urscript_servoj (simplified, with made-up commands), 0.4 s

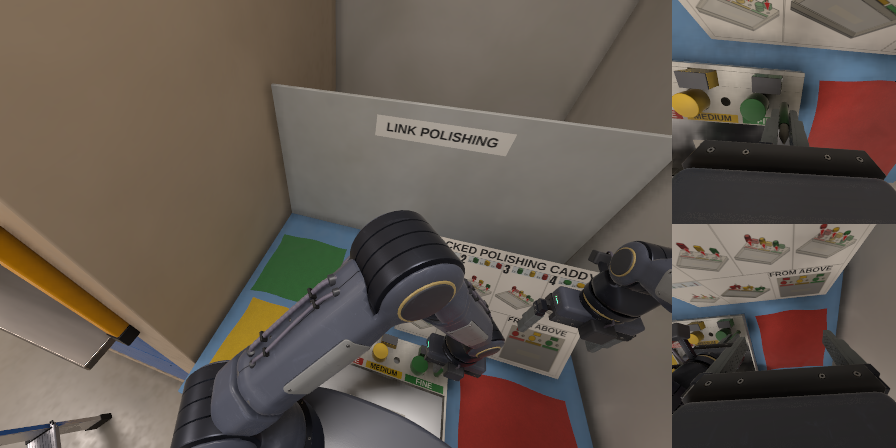R joints -18 10 -31 110 -17 58 -4, 384 -316 252, 1 0 -100, 0 -100 0, 110. L joints -57 64 -8 96 -9 37 61, 316 -150 76, 0 0 -100, 0 -100 0, 13. Torso joints 592. Base. Camera 48 24 786, 65 22 -73, 32 -95 0
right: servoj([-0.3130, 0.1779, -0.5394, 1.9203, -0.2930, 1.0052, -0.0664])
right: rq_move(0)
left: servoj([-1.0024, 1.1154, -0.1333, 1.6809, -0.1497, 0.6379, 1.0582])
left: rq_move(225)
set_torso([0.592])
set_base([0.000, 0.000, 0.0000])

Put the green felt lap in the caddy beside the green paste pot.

left: servoj([-0.9997, 1.1346, -0.1343, 1.6775, -0.1500, 0.6214, 1.0586])
left: rq_move(255)
